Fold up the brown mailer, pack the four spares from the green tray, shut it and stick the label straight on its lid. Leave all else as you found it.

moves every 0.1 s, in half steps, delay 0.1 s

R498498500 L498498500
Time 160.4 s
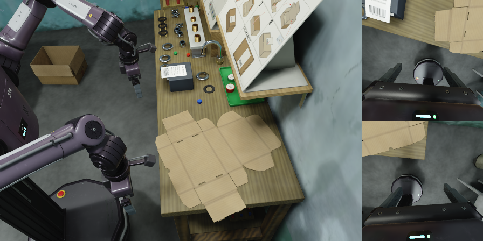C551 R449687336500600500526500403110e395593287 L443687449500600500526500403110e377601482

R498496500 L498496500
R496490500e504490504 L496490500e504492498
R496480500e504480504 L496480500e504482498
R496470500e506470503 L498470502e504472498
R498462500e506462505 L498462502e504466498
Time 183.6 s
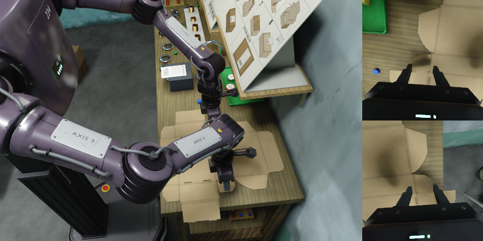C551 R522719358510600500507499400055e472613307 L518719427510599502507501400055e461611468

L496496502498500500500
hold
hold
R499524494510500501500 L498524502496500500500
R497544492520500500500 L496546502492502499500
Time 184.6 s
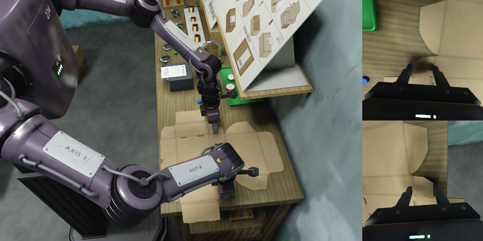C551 R522724359508597523509522403055e467616301 L518727426511599495507494400055e459616465

R492458551e515486511
R494472552
R496486548 L498498498498500500500
R494502544 L498496498490502499500
R495514540 L496490498480502498500
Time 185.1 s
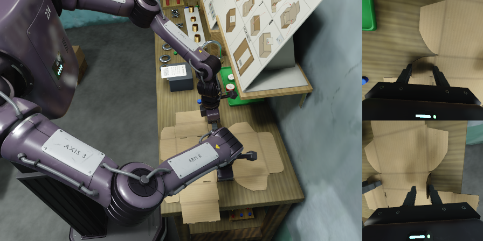C551 R521716371508596526509525404026e470615303 L518727425511599494506493400055e459616465

R495524536 L497474490476502498500
R495528532 L498458478476502498469
R496530522 L501454466484502499500
R497530512 L500458458e512484495
R496524504 L502470452e518486479
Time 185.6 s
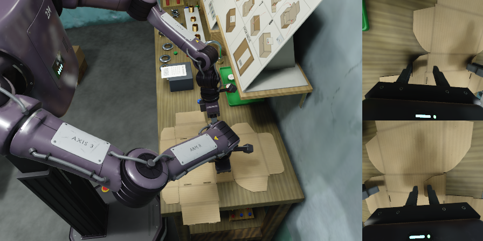C551 R521724380508596526509525404024e470620315 L518719420512596475504474403044e457613474

R496514498 L502486452
R496512498 L500506456500500500500
L501520460
L503528464
L503530470
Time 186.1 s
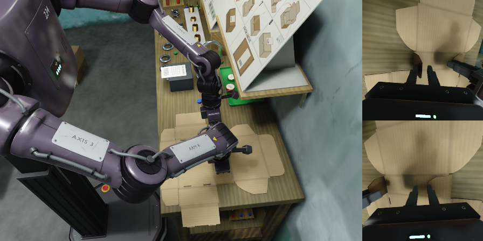C551 R520726381509596526510525404024e470620316 L519719408512596475504474403024e460615465

L500532480
L499532488
L498528498
L498522504
L497512508
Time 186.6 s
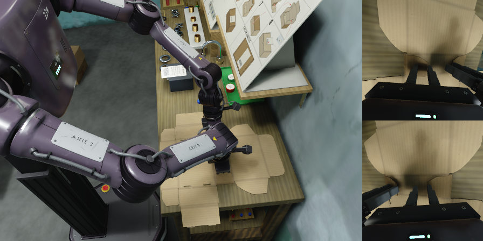C551 R520726381509596526510525404024e470620316 L519726403512596475504475403024e460619458

hold
hold
R496508498 L499502506
R496490496 L499484508
R497470490 L499464514
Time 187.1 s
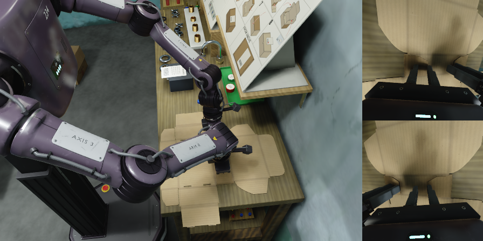C551 R520725380508596526510525404024e470620315 L519725403511596475504475403024e460619459

R500452482498500500500 L496450520504500498500
R498446472492500499500e512468475 L492446527508500499500e508468529
R499444462488502499500 L493442536512498501500
R494446453486502499531 L488446545514498501531
R463462445488500503500 L456464550512498503500
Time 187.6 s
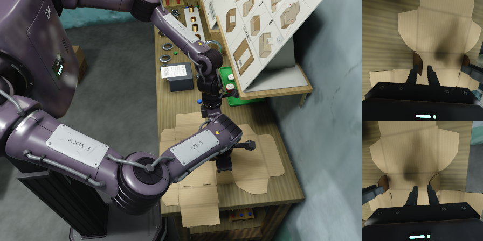C551 R521713373509598520509519402024e472614308 L518712411512598482505481402024e461612468

R427482440492500505500 L420484549507500507500
R406500444496500506500 L400498544503500506500e465494561
R400510451496500504500 L395508535503500506500e461500553
R399522461496500506500 L393522525503500506500e465508539
R400532471496500506500e472508470 L396534515503500506500e468514527
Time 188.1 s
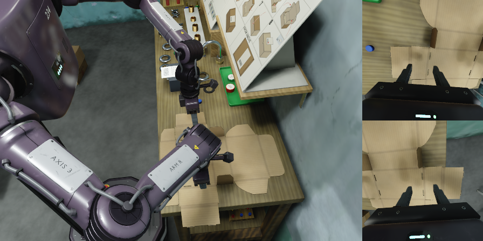C551 R497711358505599512508512401055e463612288 L492711423507599488506488401055e450609486

R402540476496500506500e474512476 L399542511503500506500e470518520
R408544478496500506500e473518482 L405544510503500506500
R431554482496502506500e484524499 L431554506503500506500
R461558491496500506500 L461558505504500504500
R484538497 L482538502
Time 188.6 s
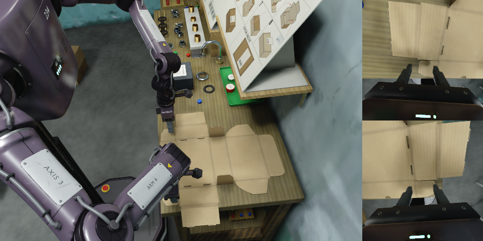C551 R476725352500600508507508401055e457617285 L471725425501600492507492401055e444615488

R496512500 L496512500
hold
hold
R495498488500502500500 L497498486
R494500475 L498500474500502500500
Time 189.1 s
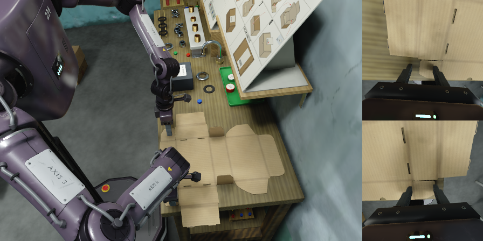C551 R476727351499600508507508401055e457618285 L471727424501600492507492401055e444617487

R495510484 L500508478
R496516498 L499516488
R497512512 L499512488
R496504520 L500504482
R496502524 L500504480
